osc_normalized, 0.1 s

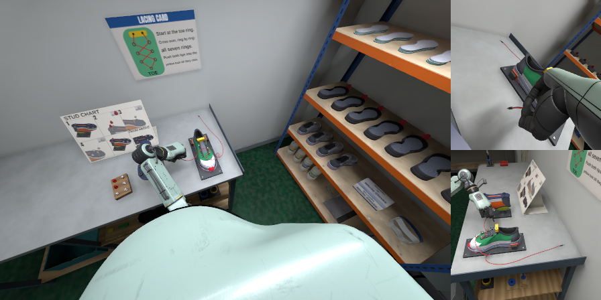R 639 -28 93, 8 -3 -100, 36 -93 6, 0, tips 22 48 130, 25 63 131, 8 54 76, -13 52 67. Base. Camera 94 -35 822, 51 -28 -81, -48 -88 0

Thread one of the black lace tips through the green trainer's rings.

[0.008, -0.047, -0.034, 0.009, 0.020, -0.190, 1.00, 0.000, 0.000, 0.000, 0.000, 0.000, 0.000, 0.000, 0.000, 0.000, 0.000, 0.000, 0.000, 0.000, 0.000, 0.000]
